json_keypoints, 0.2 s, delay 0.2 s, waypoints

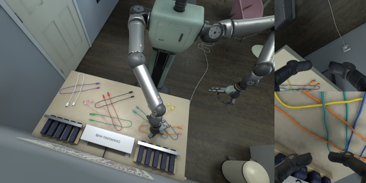R 666 85 58, 8 24 -97, -80 59 7, 25, tips 0 -22 129, 23 101 130, 0 20 131, -23 101 130. L 328 485 142, 20 -15 -97, 64 77 1, 25, tips 0 22 129, 23 -102 129, 0 -20 131, -23 -102 129. Base. Camera 858 -48 966, -46 -8 -89, -26 96 5
{"right": {"points": [656.1, 56.6, 174.3, 684.0, 71.7, 56.5, 648.1, 98.0, 59.8], "thumb": [0.0, -22.1, 129.2], "index": [23.0, 101.5, 130.3], "middle": [0.0, 20.3, 130.7], "ring": [-23.0, 101.5, 130.3]}, "left": {"points": [304.0, 503.4, 258.2, 342.0, 502.2, 142.2, 313.3, 467.6, 141.9], "thumb": [0.0, 22.2, 129.2], "index": [23.0, -102.4, 129.4], "middle": [0.0, -20.4, 130.8], "ring": [-23.0, -102.4, 129.4]}, "base": [0.0, 0.0, 0.000]}

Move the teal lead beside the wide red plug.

{"right": {"points": [657.9, 48.1, 168.2, 683.7, 64.6, 50.5, 652.0, 87.8, 53.4], "thumb": [0.0, -19.6, 128.7], "index": [23.0, 102.8, 129.7], "middle": [0.0, 17.3, 130.2], "ring": [-23.0, 102.8, 129.7]}, "left": {"points": [304.2, 502.6, 258.8, 342.3, 501.8, 142.7, 313.4, 466.9, 142.3], "thumb": [0.0, 22.0, 129.1], "index": [23.0, -102.3, 128.7], "middle": [0.0, -20.0, 130.9], "ring": [-23.0, -102.3, 128.7]}, "base": [0.1, 0.4, 0.000]}
